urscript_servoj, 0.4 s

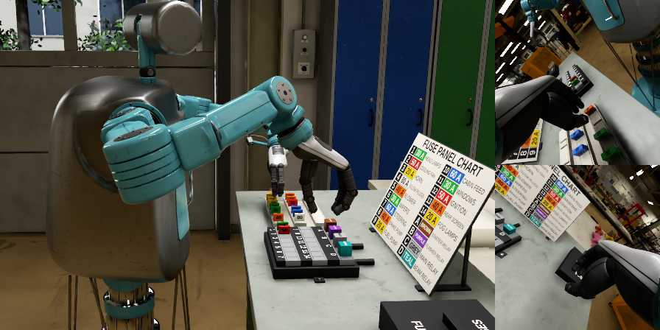R joints 119 84 -94 133 -104 77 -129, 417 -327 245, 0 0 -100, 100 1 0, 27, tips 15 26 124, 21 68 126, 4 68 125. L joints 56 74 -59 107 120 -65 -71, 394 272 95, 1 -16 -99, -1 99 -16, 14, tips 15 -32 125, 21 -61 125, 4 -61 125. Torso joints 318. Base. Camera 219 -1284 559, 6 97 -24, 100 -6 1
servoj([2.0714, 1.4580, -1.6341, 2.3249, -1.8116, 1.3515, -2.2551]) # right
rq_move(183) # right
set_thumb([0.015, 0.026, 0.124]) # right
set_index([0.021, 0.068, 0.126]) # right
set_middle([0.004, 0.068, 0.125]) # right
servoj([0.9857, 1.2866, -1.0235, 1.8667, 2.1016, -1.1308, -1.2322]) # left
rq_move(217) # left
set_thumb([0.015, -0.032, 0.125]) # left
set_index([0.021, -0.061, 0.125]) # left
set_middle([0.004, -0.061, 0.125]) # left
set_torso([0.318])
set_base([0.000, 0.000, 0.0000])

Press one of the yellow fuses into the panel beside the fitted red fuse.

set_index([0.021, 0.067, 0.126]) # right
servoj([0.8971, 1.3459, -0.9922, 1.6239, 2.2270, -1.2549, -1.5396]) # left
set_base([0.000, 0.000, 0.0001])
